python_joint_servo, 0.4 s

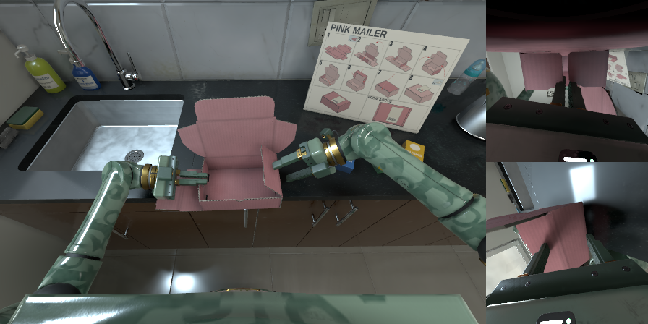R joints 35 43 -44 100 117 -75 49, 427 -114 936, -1 80 -60, 1 -60 -80, 71. L joints 12 18 -6 89 127 -97 110, 415 112 918, 7 -98 -18, 97 2 25, 8. Torso joints 379. Base. Head 0 54. Camera 121 0 1406, 59 0 -81, 0 -100 0
right.servo_j([0.612, 0.754, -0.761, 1.747, 2.046, -1.312, 0.852])
right.gripper.move(0.071)
left.servo_j([0.203, 0.317, -0.112, 1.547, 2.223, -1.701, 1.915])
left.gripper.move(0.008)
torso.move(0.379)
base.move(0.000, 0.000, 0.000)
head.move(0.000, 0.948)

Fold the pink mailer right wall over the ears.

right.servo_j([0.762, 0.688, -0.904, 1.812, 1.830, -1.416, 1.179])
left.servo_j([0.206, 0.308, -0.120, 1.523, 2.191, -1.697, 1.910])
left.gripper.move(0.013)
head.move(-0.001, 0.948)
